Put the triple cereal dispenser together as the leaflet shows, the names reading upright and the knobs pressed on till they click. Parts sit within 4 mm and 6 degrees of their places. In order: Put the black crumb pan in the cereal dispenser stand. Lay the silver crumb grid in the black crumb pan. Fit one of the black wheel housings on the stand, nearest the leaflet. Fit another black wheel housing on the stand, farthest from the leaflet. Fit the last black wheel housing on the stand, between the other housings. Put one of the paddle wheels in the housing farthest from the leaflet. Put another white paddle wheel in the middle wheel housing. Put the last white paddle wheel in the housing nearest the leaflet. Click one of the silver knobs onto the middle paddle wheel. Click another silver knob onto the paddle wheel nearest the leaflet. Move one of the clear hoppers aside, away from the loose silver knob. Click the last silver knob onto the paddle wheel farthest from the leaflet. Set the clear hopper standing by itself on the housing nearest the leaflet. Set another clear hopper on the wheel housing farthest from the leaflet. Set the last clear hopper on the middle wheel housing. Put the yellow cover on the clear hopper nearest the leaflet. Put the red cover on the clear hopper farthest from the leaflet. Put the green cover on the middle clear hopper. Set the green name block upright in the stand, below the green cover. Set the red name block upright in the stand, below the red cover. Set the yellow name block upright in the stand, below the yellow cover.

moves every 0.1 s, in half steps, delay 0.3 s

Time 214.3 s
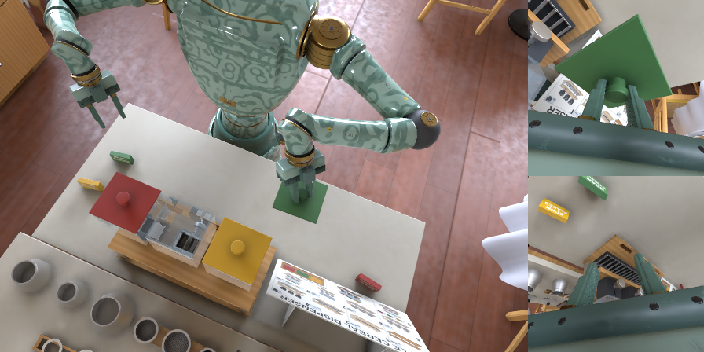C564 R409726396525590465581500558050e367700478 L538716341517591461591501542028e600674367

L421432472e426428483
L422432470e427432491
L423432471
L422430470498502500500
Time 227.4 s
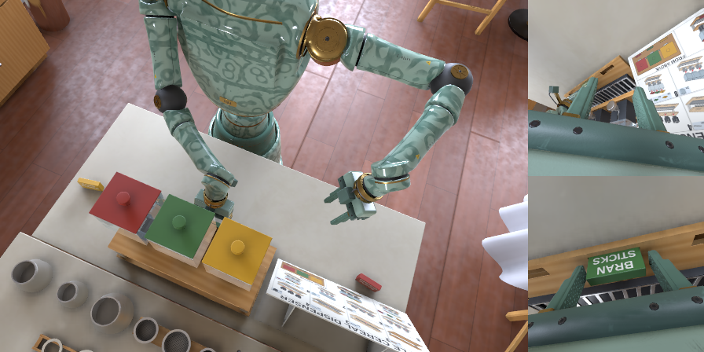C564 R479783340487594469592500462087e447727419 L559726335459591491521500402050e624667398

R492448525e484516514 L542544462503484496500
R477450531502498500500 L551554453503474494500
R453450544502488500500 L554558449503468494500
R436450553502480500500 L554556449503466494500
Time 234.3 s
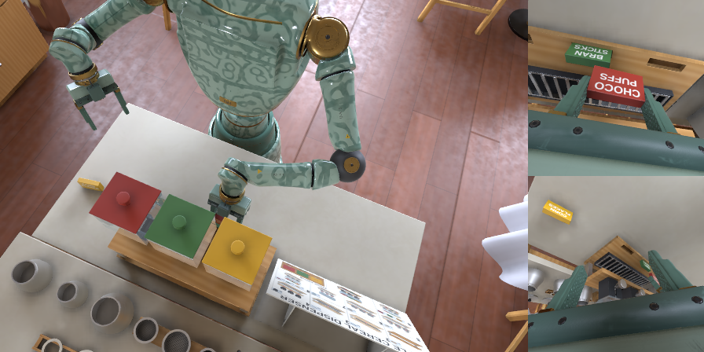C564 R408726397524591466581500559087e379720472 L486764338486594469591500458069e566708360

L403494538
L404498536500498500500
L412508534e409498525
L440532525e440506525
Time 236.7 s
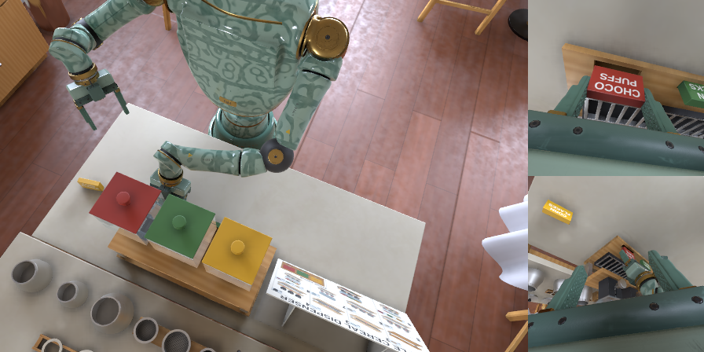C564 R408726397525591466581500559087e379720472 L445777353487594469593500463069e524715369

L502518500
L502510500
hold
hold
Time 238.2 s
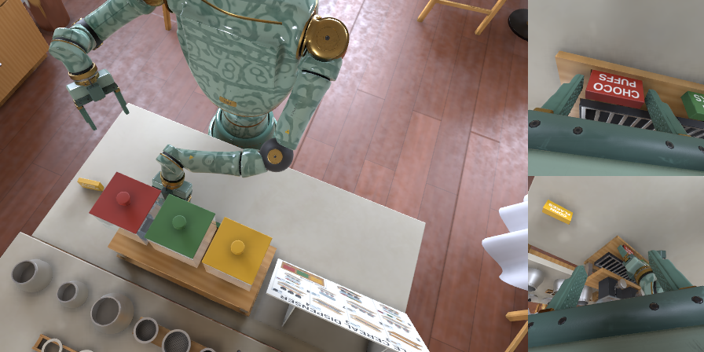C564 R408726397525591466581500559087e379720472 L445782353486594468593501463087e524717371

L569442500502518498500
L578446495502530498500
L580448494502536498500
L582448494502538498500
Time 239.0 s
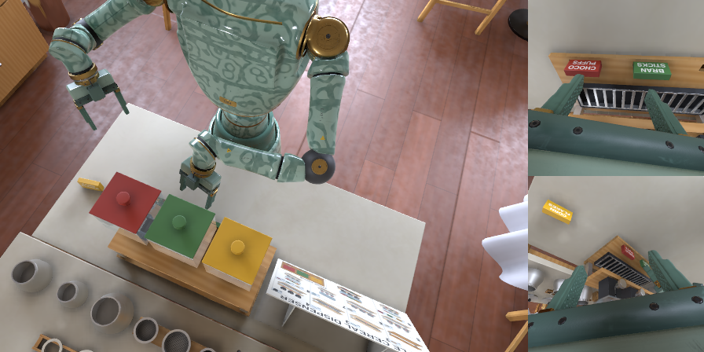C564 R408726397525591466581500559087e379720472 L466760355479594473581501441087e552708359

L580448496500538502500
L580448496497538504500
L580448496497538504500
L581448496497536504500
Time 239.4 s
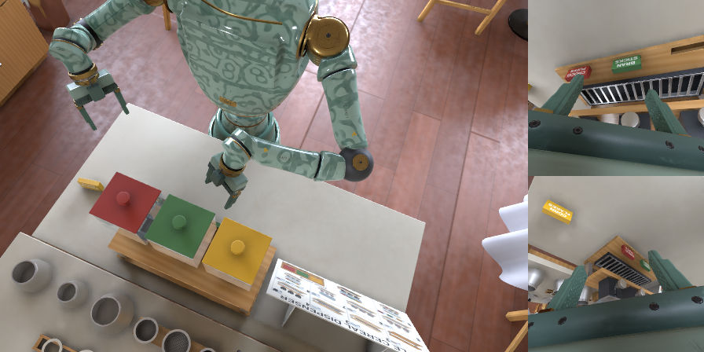C564 R408726397525591466581500559087e379720472 L486747354470593481559502419087e574700359

L582446494497534506500
L582446494497532506500
L567456496497522504500
L551466495498510502500
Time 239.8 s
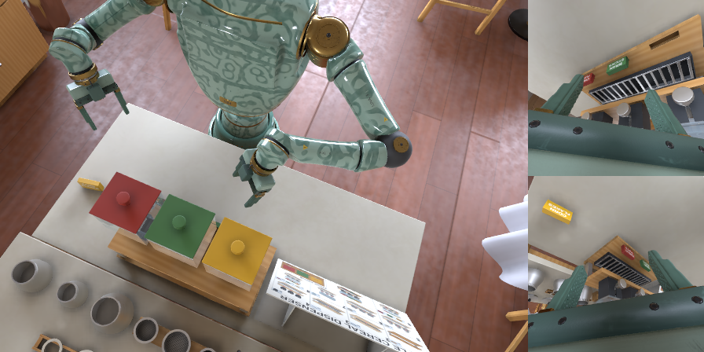C564 R408726397525591466581500559087e379720472 L503736353463592488534501406087e595691366

L527482498
L508494499
hold
hold
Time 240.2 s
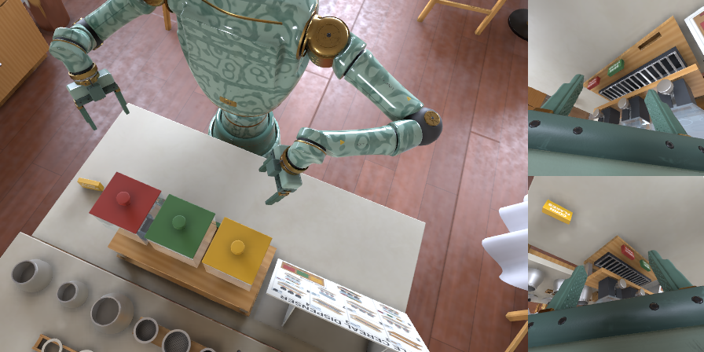C564 R408726397525591466581500559087e379720472 L518727353458591492518500402087e610682376

hold
B500505500
B500515500
B500526500
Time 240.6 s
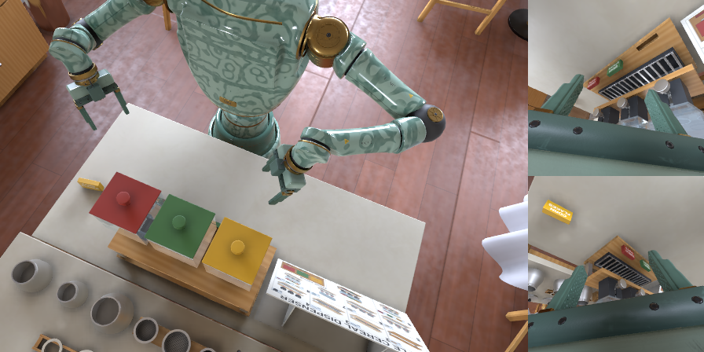C564 R408726397525591466581500559087e379720472 L519726352458591492518500402087e611681377

B500535501
B501541501
B501546500
B500551500
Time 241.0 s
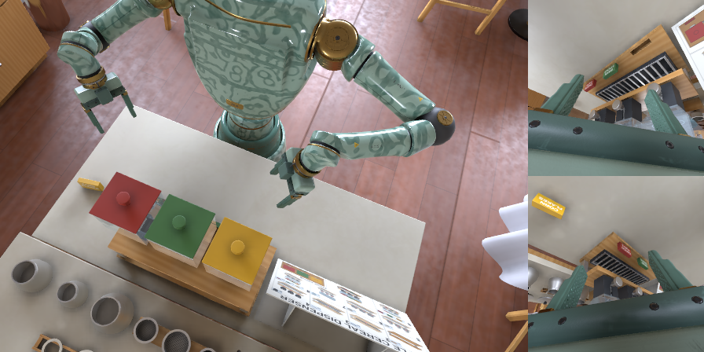C564 R415726394525591466581500559087e384720470 L526726349459591492518500402087e617681375

B500552501
B501550501
B501546501
B500539500
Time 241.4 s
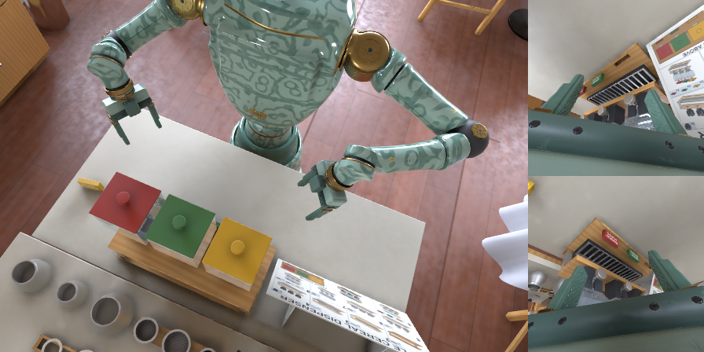C564 R432726387525591466581500559087e403720462 L543726342459591492518500402087e635681367

B500531500
B500522500
B500512500
hold
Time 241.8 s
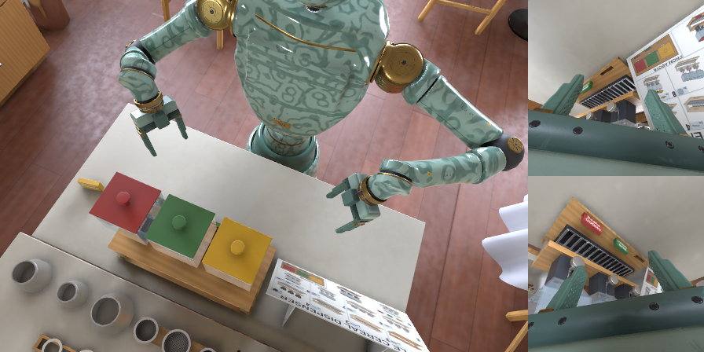C564 R453726378525591466581500559087e421720454 L564726334458591492518500402087e654681360

hold
hold
hold
hold
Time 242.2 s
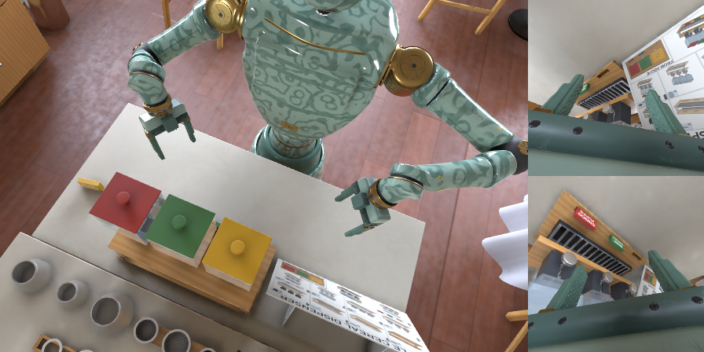C564 R456726377525591466581500559087e427720451 L568726332459591492518500402087e660681357

hold
R496502501
R478512499500502500500
R456526498502506500500
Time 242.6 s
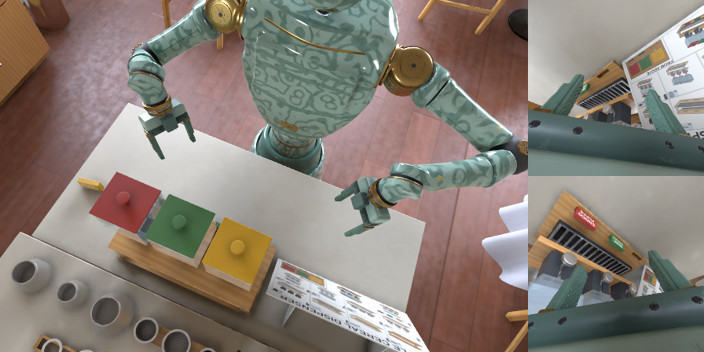C564 R457726377525591466581500559087e427720451 L568726332459591492518500402087e660681357

R432538496504514501500e520524515
R414546495504522503500e527530512
R410550495504528503500e527530506
R408552494506532503500e527528498
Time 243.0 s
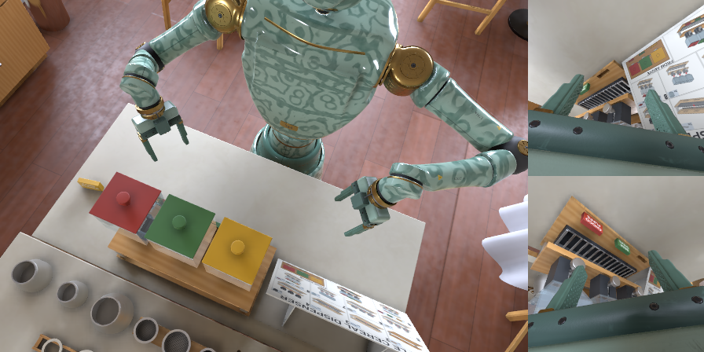C564 R451729376524591466582500558087e428721453 L568726332459591492518500402087e659681357

R408552494506532503500e526526488
R408552494506532503500e527524480
R406550494504534503500e528522474
R406550494501534504500e525518469
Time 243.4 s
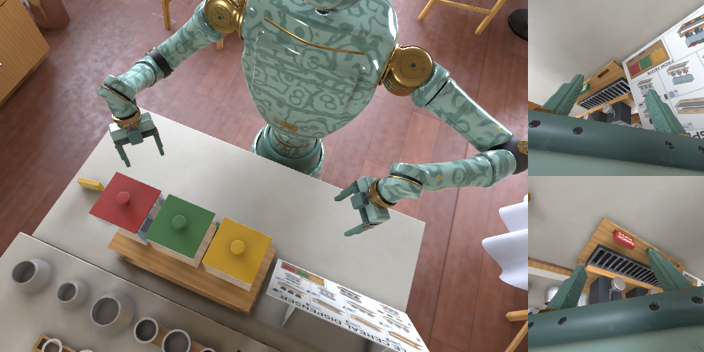C564 R430742375516593466593498538087e434728454 L567726332459591492518500402087e659681357

R406550494501534504500e519514466
R406550494501534504500
R406550494501534504500
R408552496499534504500
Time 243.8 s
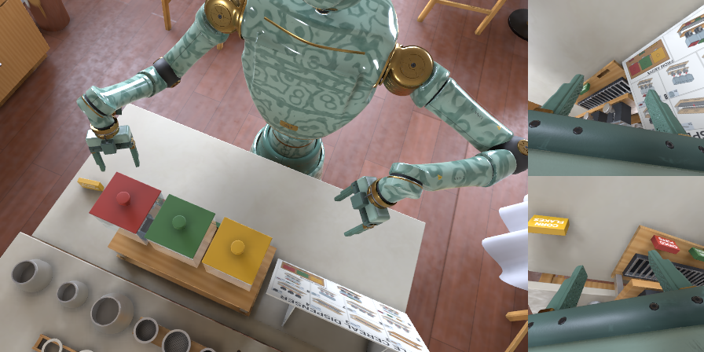C564 R409754373507594466599498515087e439732449 L567726332459591492518500402087e659681357

R412552495499530504500
R420550494499524504500
R444546496497516504500
R470538500
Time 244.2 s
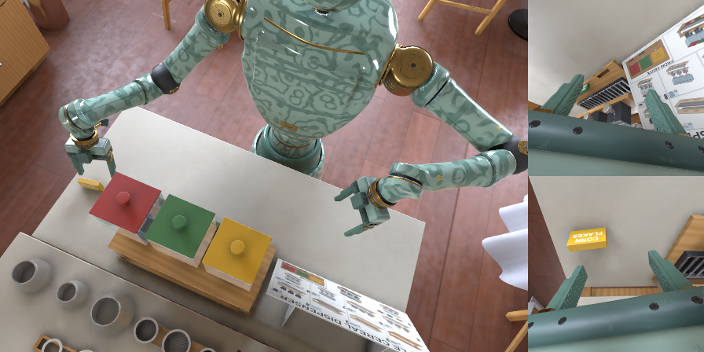C564 R390766372499594466600498490087e440732442 L567726332459591492518500402087e659681357

R488520500
hold
R500498500500502502500
hold
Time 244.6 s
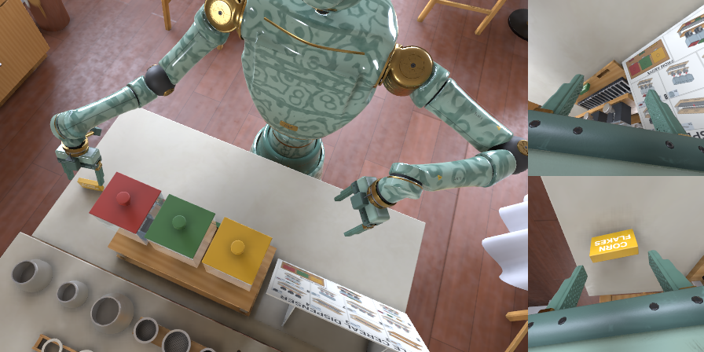C564 R380776371495594466598499482087e437728438 L567726332459591492518500402087e659681357

hold
hold
hold
R500498500
R500498498
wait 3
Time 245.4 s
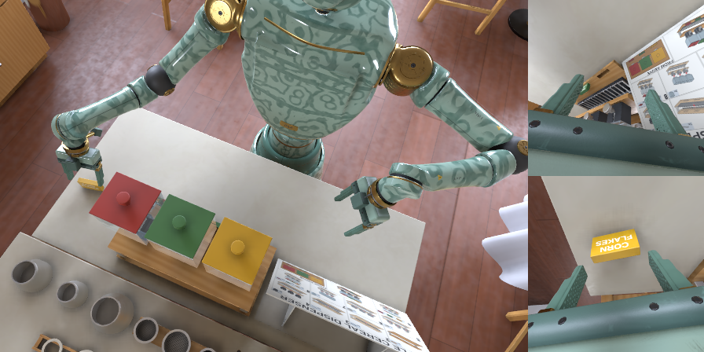C564 R380776371493594466598500481087e437728438 L567726332459591492518500402087e659681357

R500518500500500498500
R500536500
R502540500500500498500
R502534500500502498500
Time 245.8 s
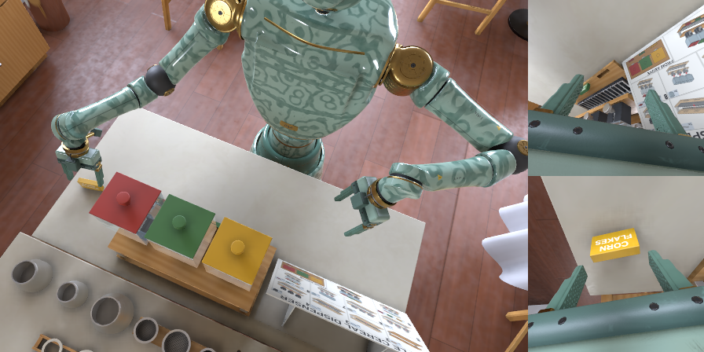C564 R379776371494594466598500481087e437728438 L567726332459591492518500402087e659681357

R500520500
hold
hold
R502498500500500500460
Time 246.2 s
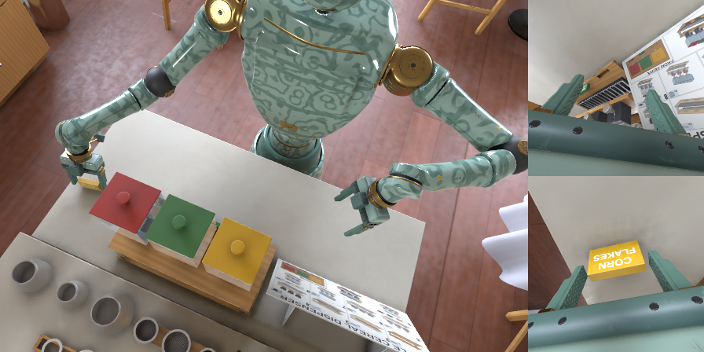C564 R380784371495594467598498480087e437728437 L567726332459591492518500402087e659681357

R502500500500500500460
R500500500500500500460
R500500500500500500490
R500500502500500500490
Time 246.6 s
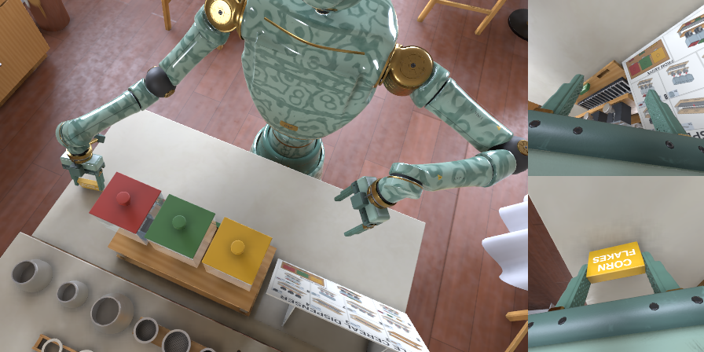C564 R380785371495594467598498480069e437728436 L567726332459591492518500402087e659681357

R500500502500500500490
hold
hold
R500500500
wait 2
R506476501
R518454501
R550458503
R586474505
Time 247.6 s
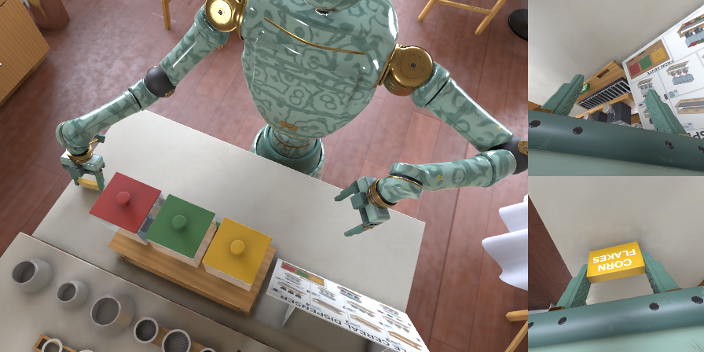C564 R380784371495594467598498480069e437728436 L567726332459591492518500402087e659681357

R604484507500500500500e560550535
R612488506500502500500
R612490506500504498500
R614490507500504498500
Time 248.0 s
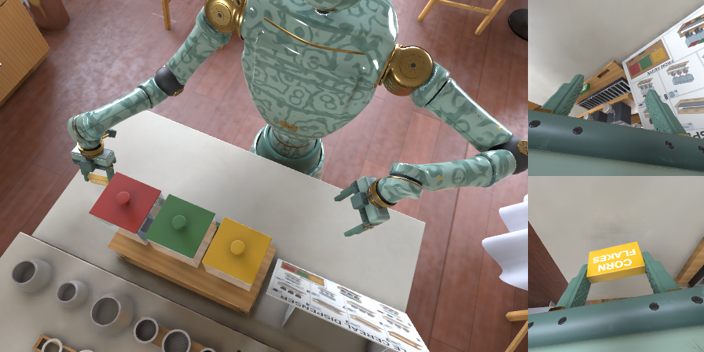C564 R393776372494594467598499480069e442734442 L567726332459591492518500402087e659681357

R614490507500504498500
R612490506500504498500e567526514
R611490504502504498500e572524509
R611490500502504500500e570520506
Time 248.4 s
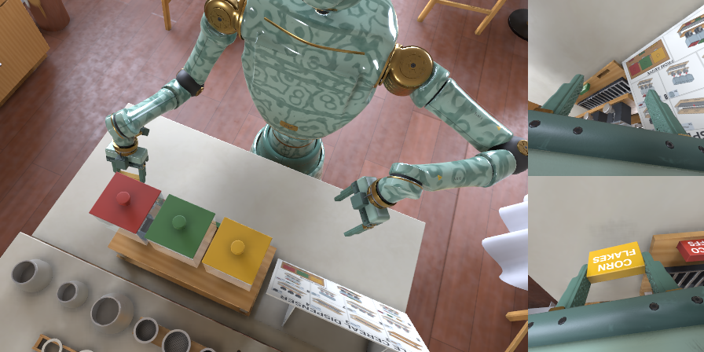C564 R417774373492594467597499476069e456743450 L567726332459591492518500402087e659681357

R612488496500504500500e571516500
R611488488500504498500
R607488475500504498500
R605488463500504500500
